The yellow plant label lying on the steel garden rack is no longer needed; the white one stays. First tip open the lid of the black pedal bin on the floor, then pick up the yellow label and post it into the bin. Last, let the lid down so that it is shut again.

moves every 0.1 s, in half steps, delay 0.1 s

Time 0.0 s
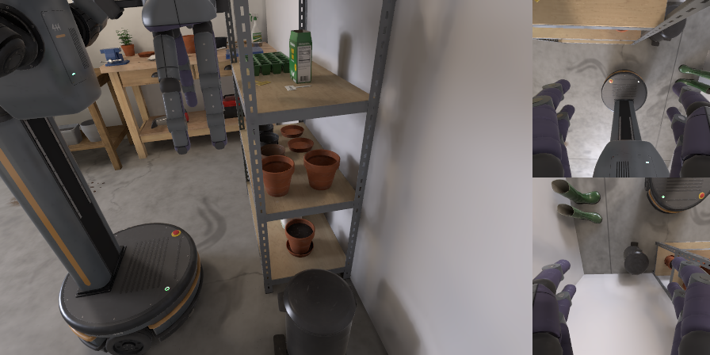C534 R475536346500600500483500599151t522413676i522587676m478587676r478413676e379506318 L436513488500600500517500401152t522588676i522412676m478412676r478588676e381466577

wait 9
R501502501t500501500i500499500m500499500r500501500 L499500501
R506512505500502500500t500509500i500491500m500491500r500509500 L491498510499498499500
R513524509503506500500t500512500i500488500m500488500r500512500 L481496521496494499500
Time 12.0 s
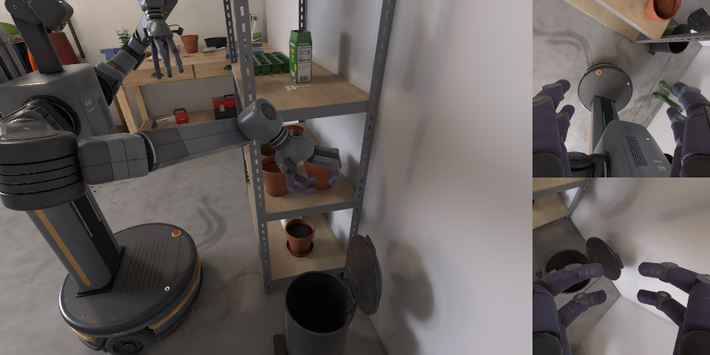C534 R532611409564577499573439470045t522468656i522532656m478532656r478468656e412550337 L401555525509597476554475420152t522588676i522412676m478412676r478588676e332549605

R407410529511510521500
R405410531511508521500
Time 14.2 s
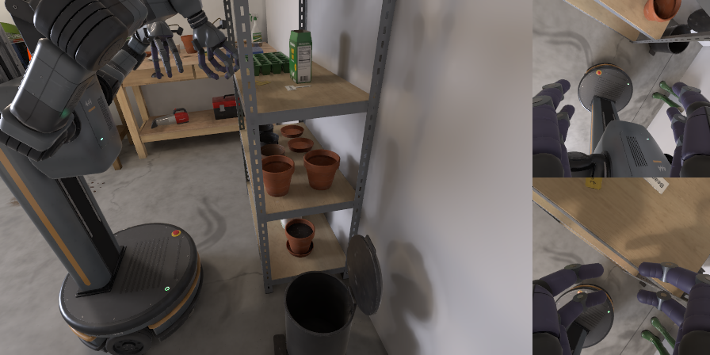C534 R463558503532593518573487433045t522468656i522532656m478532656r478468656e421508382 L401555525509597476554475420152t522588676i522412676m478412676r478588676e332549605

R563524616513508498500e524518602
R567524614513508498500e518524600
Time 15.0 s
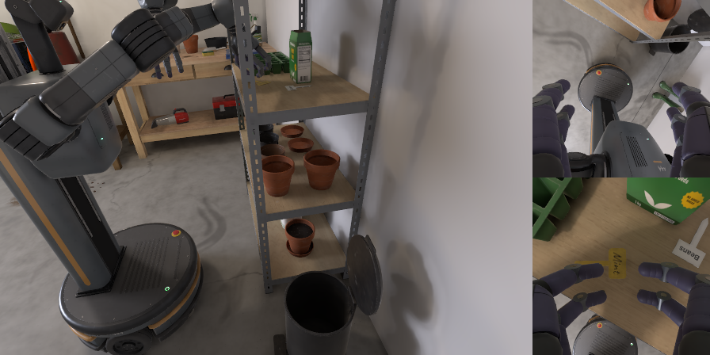C534 R488567545533590527565499424045t522468656i522532656m478532656r478468656e428519425 L401555525509597476554475420152t522588676i522412676m478412676r478588676e332549605

R515502513
hold
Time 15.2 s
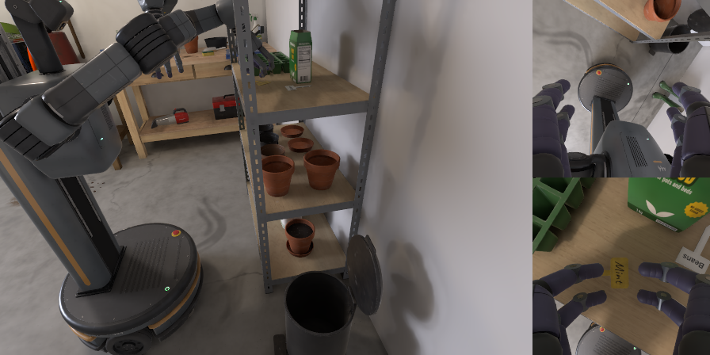C534 R490567548534590528564500423045t522468656i522532656m478532656r478468656e427521429 L401555525509597476554475420152t522588676i522412676m478412676r478588676e332549605

hold
R501500499
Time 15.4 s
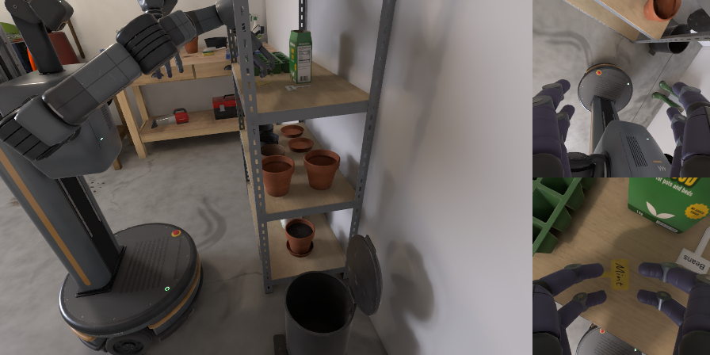C534 R490567548534590528564500423045t522468656i522532656m478532656r478468656e427521430 L401555525510597476554475420152t522588676i522412676m478412676r478588676e332549605

R503502500
R504510501
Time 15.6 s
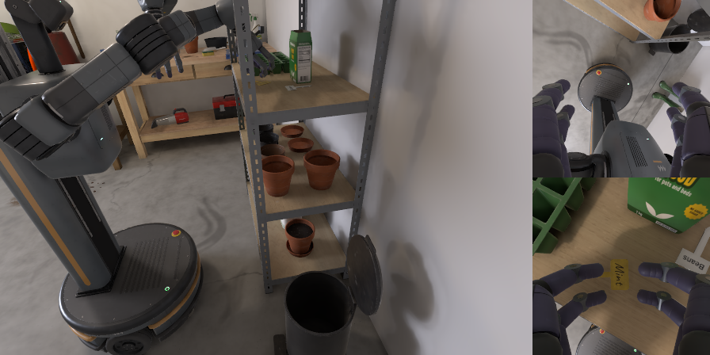C534 R490567548534590528564500423045t522468656i522532656m478532656r478468656e427521429 L401555525510597476554475420152t522588676i522412676m478412676r478588676e332549605

R503520503
R504528504
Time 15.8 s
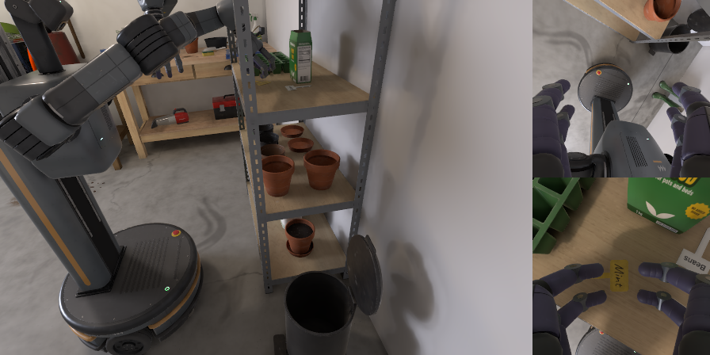C534 R491569548534590528564500423045t522468656i522532656m478532656r478468656e428522429 L401555525510597476554475420152t522588676i522412676m478412676r478588676e332549605

R506532505e502508507
R506530505e502508507
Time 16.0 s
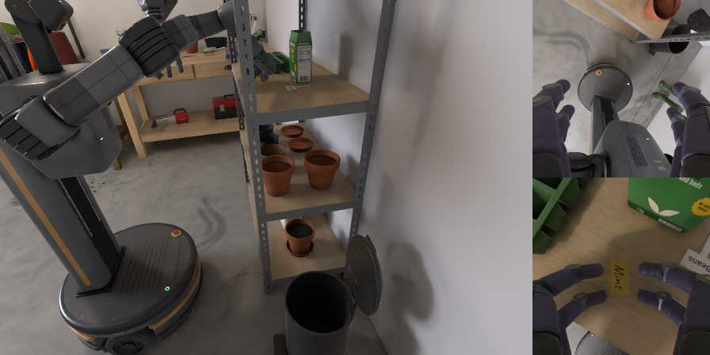C534 R491572549535589528564500423045t522468656i522532656m478532656r478468656e428523430 L401555525509597476554475420152t522588676i522412676m478412676r478588676e332549605

R504522504e503508503
Re501504501
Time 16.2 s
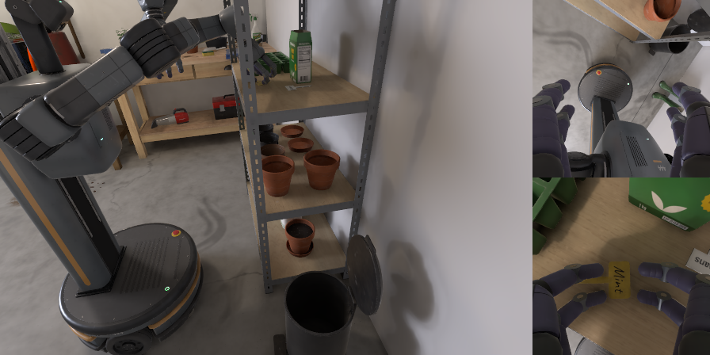C534 R492575550534590528564500423045t522468656i522532656m478532656r478468656e428524430 L401555525509597476554475420152t522588676i522412676m478412676r478588676e332549605

R500502500
Rr500499500
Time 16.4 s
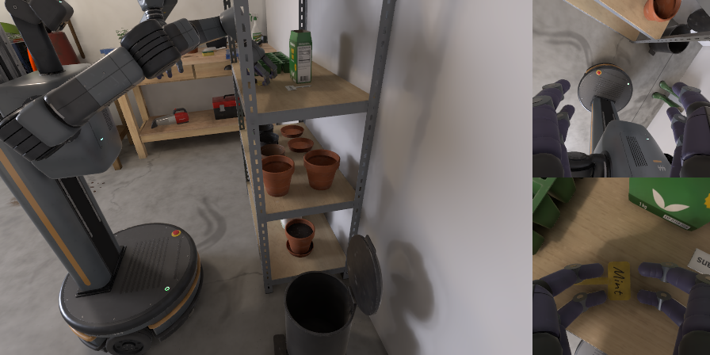C534 R492576550534589528564500423045t522468656i522532656m478532656r478468656e428524431 L401555525510597476554475420152t522588676i522412676m478412676r478588676e332549605

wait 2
R500502500
Rt500505500i500496500m500496500r500504500
Rt500508500i500492500m500492500r500507500
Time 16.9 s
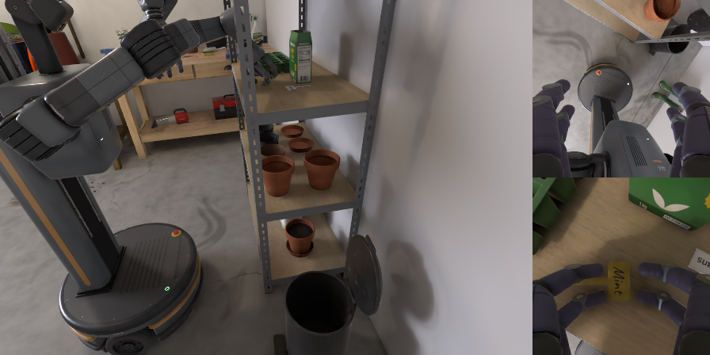C534 R492576550534589528564500423045t522468656i522532656m478532656r478468656e428524431 L401555525510597476554475420152t522588676i522412676m478412676r478588676e332549605

Rt500502499i500497499m500497499r500503499
Rt500501499i500496498m500496499r500504499
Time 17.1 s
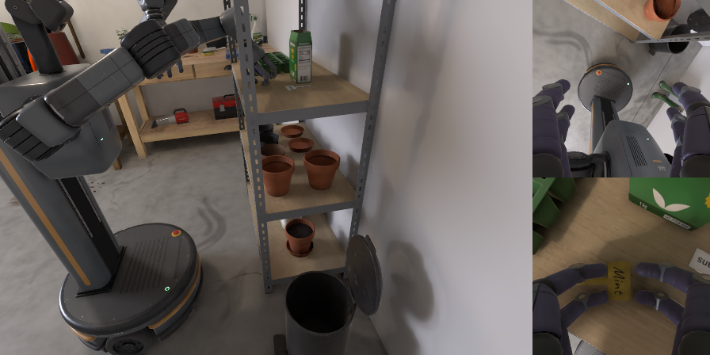C534 R492576550534590528564500423034t522474656i522527656m478527656r478473655e428524431 L401555525510597476554475420152t522588676i522412676m478412676r478588676e332549605

Rt500501499i500497498m500497499r500503499
hold
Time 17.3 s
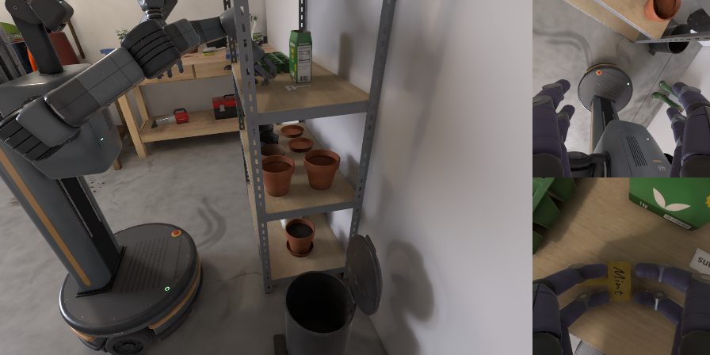C534 R492576550534590528564500423034t522473655i522526655m478526655r478474655e428524431 L401555525509597476554475420152t522588676i522412676m478412676r478588676e332549605

Rt500502499i500497499m500497499r500503499
Rt500503500i500497500r500503500
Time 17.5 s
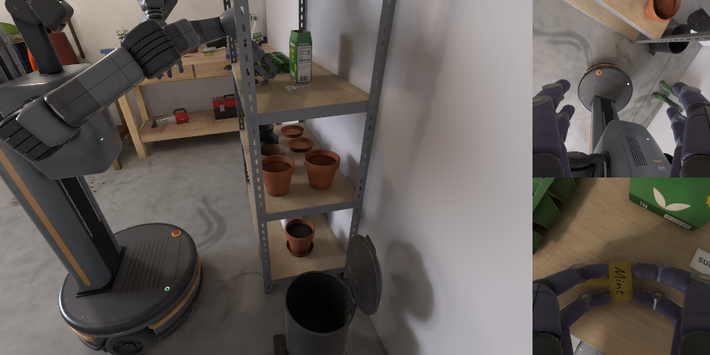C534 R492576550534590528564500423031t522474655i522525654m478524655r478475654e428525431 L401555525509597476554475420152t522588676i522412676m478412676r478588676e332549605

Rm500497500
Rt500502500i500498500r500503499
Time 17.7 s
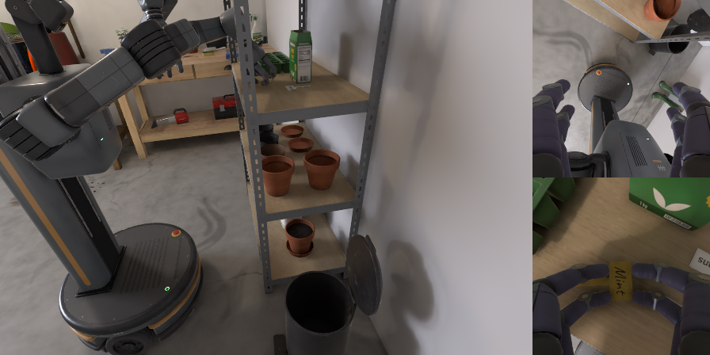C534 R492576550534589528564500423027t522476655i522523654m478525655r478476655e428525431 L401555525509597476554475420152t522588676i522412676m478412676r478588676e332549605

Rt500502500i500498500m500496499r500504499
hold
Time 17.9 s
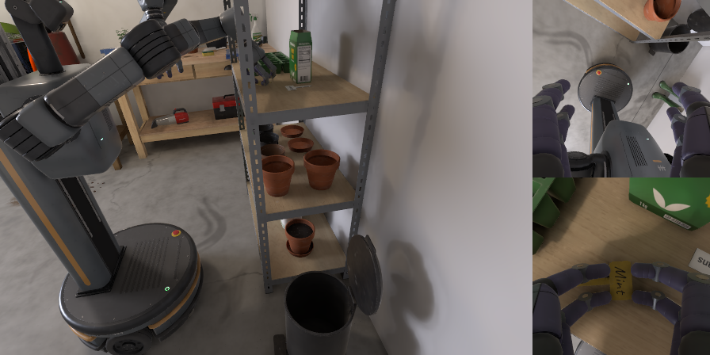C534 R492576550534589528564500423025t522477655i522522654m478524655r478476655e429524431 L401555525510597476554475420152t522588676i522412676m478412676r478588676e332549605

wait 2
R501502501
R501504501
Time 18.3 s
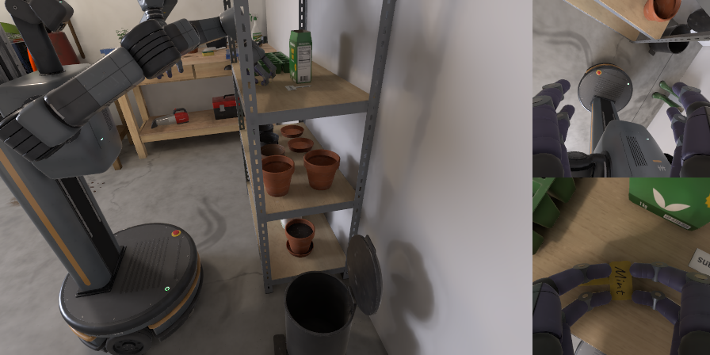C534 R492576550534589528564500423023t522478655i522521654m478524655r478476655e428524431 L401555525509597476554475420152t522588676i522412676m478412676r478588676e332549605

hold
R501506501
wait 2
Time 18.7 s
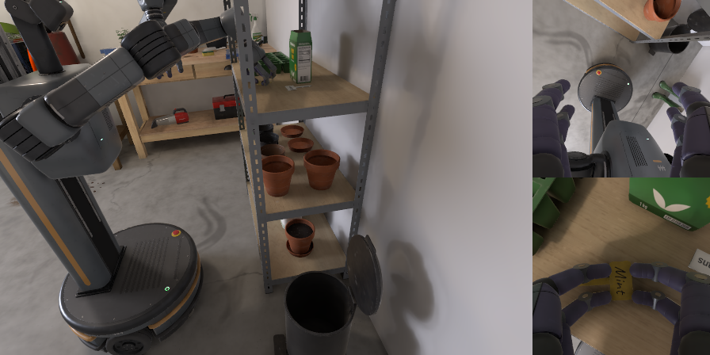C534 R492576550534590528564500423023t522478655i522521654m478524655r478476655e428525431 L401555525510597476554475420152t522588676i522412676m478412676r478588676e332549605

hold
R500504500
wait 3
R501506501
hold
R500504500
hold
hold
R500506500
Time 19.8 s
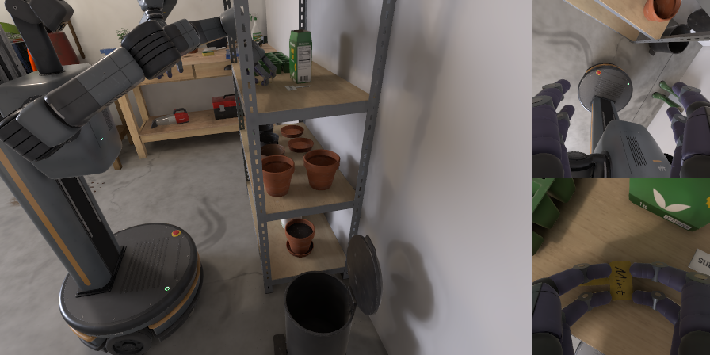C534 R492576550534589528564500423023t522478655i522521654m478525655r478476655e428525431 L401555525510597476554475420152t522588676i522412676m478412676r478588676e332549605

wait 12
R500504500
hold
R501506501
hold
R500504500
hold
R500506500
hold
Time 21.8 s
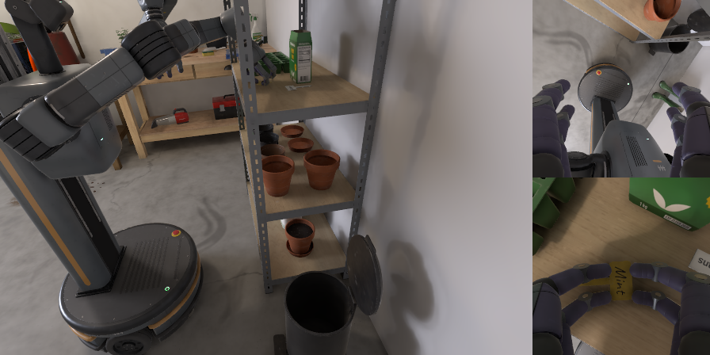C534 R492576550534589528564500423023t522478655i522521654m478525655r478476655e429525431 L401555525510597476554475420152t522588676i522412676m478412676r478588676e332549605

hold
R500488500
R499476499
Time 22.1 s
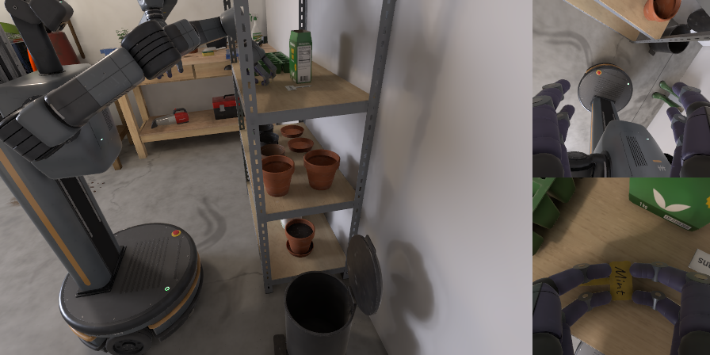C534 R492576550534589528564500423023t522478655i522521654m478525655r478476655e429525431 L401555525510597476554475420152t522588676i522412676m478412676r478588676e332549605

R493462496500500500500
R487456496
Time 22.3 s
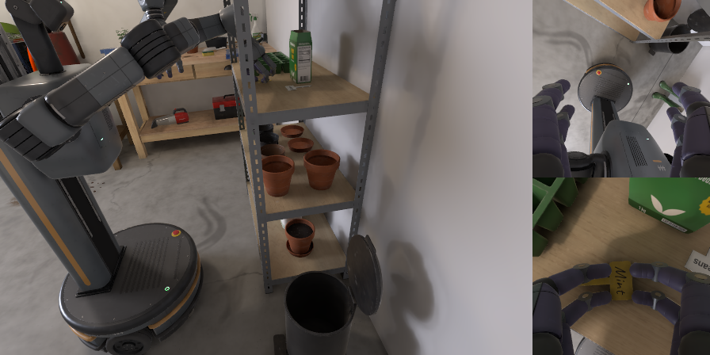C534 R492573550534590528564500423023t522479655i522521654m478524655r478476655e428524431 L401556525509597476554475420152t522588676i522412676m478412676r478588676e332549605

R487458496
R489470498
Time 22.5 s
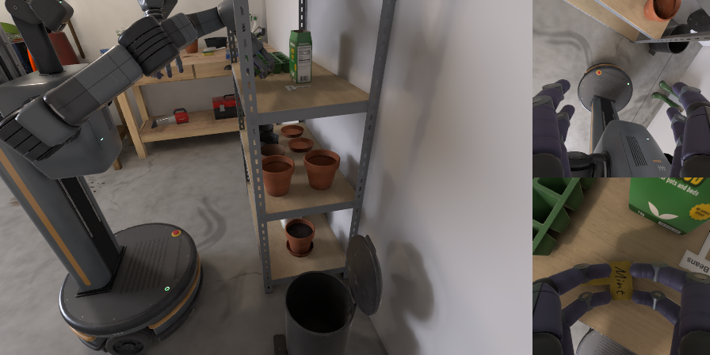C534 R490568550534590528564500423023t522479655i522521654m478524655r478476655e427523431 L401555525509597476554475420152t522588676i522412676m478412676r478588676e332549605

R494484497
hold
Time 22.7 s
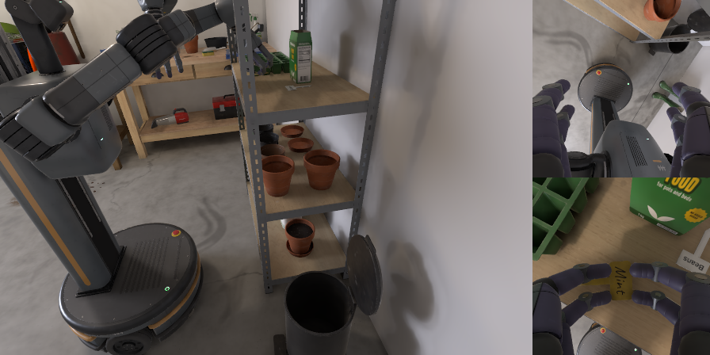C534 R489565549534590528564500423023t522479655i522521654m478524655r478476655e427521431 L401555525509597476554475420152t522588676i522412676m478412676r478588676e332549605

hold
hold
R489502488499498501500
